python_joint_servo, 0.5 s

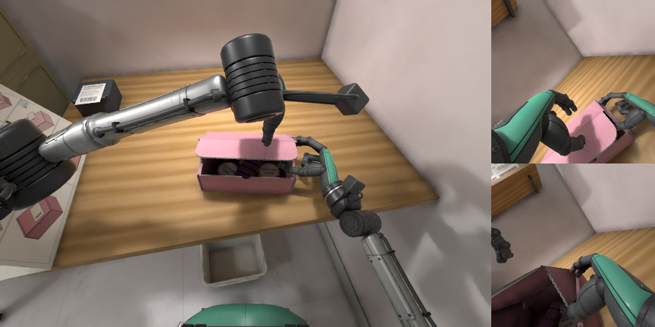R joints -12 16 -8 118 42 -13 44, 493 -114 87, 53 81 -24, 84 -50 18, 60, tips 13 8 124, 23 84 125, 5 83 125, -10 40 66, -21 39 59. L joints 75 21 -69 121 31 -99 70, 451 -48 212, 17 -3 -98, -97 18 -17, 48, tips 15 -15 124, 23 -79 126, 6 -78 125, -10 -40 66, -21 -39 60. Torso joints 250. Base. Head 0 44. Camera 131 0 496, 63 0 -78, 0 -100 0
right.servo_j([-0.211, 0.273, -0.132, 2.058, 0.731, -0.224, 0.767])
right.gripper.move(0.060)
right.move_thumb(0.013, 0.008, 0.124)
right.move_index(0.023, 0.084, 0.125)
right.move_middle(0.005, 0.083, 0.125)
right.move_ring(-0.010, 0.040, 0.066)
right.move_little(-0.021, 0.039, 0.059)
left.servo_j([1.308, 0.373, -1.199, 2.110, 0.541, -1.731, 1.218])
left.gripper.move(0.048)
left.move_thumb(0.015, -0.015, 0.124)
left.move_index(0.023, -0.079, 0.126)
left.move_middle(0.006, -0.078, 0.125)
left.move_ring(-0.010, -0.040, 0.066)
left.move_little(-0.021, -0.039, 0.060)
torso.move(0.250)
base.move(0.000, 0.000, 0.000)
head.move(-0.002, 0.776)

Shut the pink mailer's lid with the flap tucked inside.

right.servo_j([-0.179, 0.292, -0.153, 2.000, 0.752, -0.195, 0.766])
right.gripper.move(0.061)
right.move_thumb(0.015, 0.009, 0.124)
right.move_middle(0.004, 0.086, 0.125)
right.move_ring(-0.010, 0.040, 0.065)
left.servo_j([1.265, 0.403, -1.257, 2.171, 0.446, -1.704, 1.259])
left.move_middle(0.007, -0.079, 0.125)
